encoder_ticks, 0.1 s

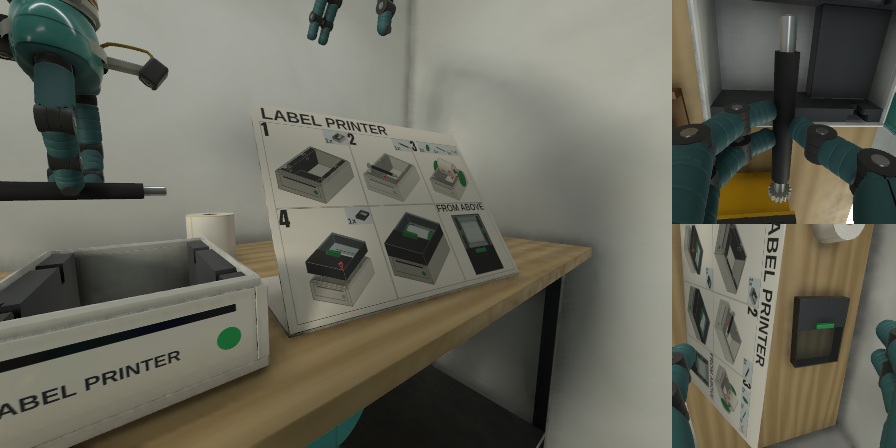R joints 152 29 -77 36 110 -100 -1, 603 34 386, 22 23 -95, 65 69 32, 126, tips 0 -75 146, 12 74 147, -12 74 147. L joints 104 94 -53 121 -64 99 -80, 402 273 155, -8 -8 -99, -72 -68 12, 7, tips 0 12 144, 12 -13 146, -12 -13 146. Torso joints 361. Base. Head 6 7. Camera 184 9 144, 99 10 -12, 10 -100 0
3782,2379,1167,2453,3298,910,2037,126,0,-75,146,12,74,147,-12,74,147,3230,3112,1448,3422,1316,3169,1141,7,0,12,144,12,-13,146,-12,-13,146,361,0,0,2048,2113,2127

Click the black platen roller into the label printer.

3781,2379,1167,2454,3298,910,2037,126,0,-75,146,12,74,147,-12,74,147,3251,3057,1462,3479,1345,3155,1248,0,0,-24,119,12,18,129,-12,18,129,361,0,0,2048,2111,2127
